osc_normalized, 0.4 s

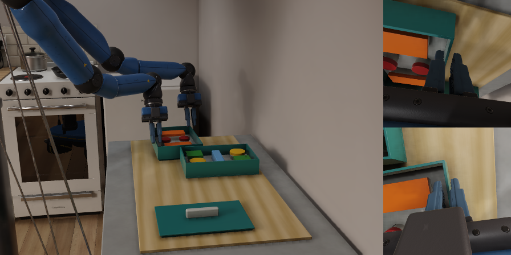R 467 68 78, 2 -44 -90, -100 -5 0, 13. L 624 245 84, 2 -44 -90, 100 5 0, 13. Base. Camera 346 -1630 627, 14 95 -28, 99 -15 -1

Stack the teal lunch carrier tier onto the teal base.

[-0.002, -0.002, -0.067, -0.004, 0.003, -0.002, 0.72, 0.001, -0.005, -0.104, 0.000, 0.000, 0.000, 0.72, 0.000, 0.000, 0.000]
